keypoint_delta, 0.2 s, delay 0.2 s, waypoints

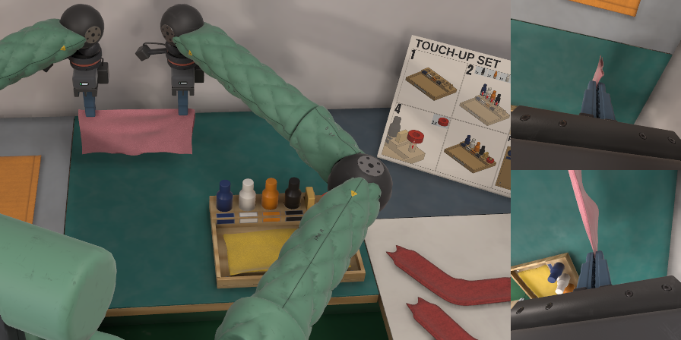R -106 1116 1500, 0 100 0, -8 0 100, 2. L -305 1116 1483, 0 100 0, -7 0 100, 2. Base. Camera 2127, 3 65 76, 100 -5 0

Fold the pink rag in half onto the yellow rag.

R557441465499500497499500506 L556438465500500507500501498 B500500500
